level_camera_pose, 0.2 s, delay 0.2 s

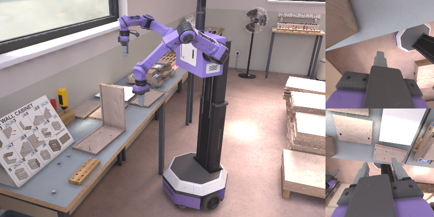R -250 492 1961, 0 100 0, 1 0 100, 67. L -122 705 1589, -1 100 -1, 71 1 70, 0. Base. Camera 1663, 0 42 91, 100 -1 0
R437623740500600500501500600067 L470676647499600499571501570000 B500500500

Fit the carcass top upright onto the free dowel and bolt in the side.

R437626740 L469679648499600499571501570000
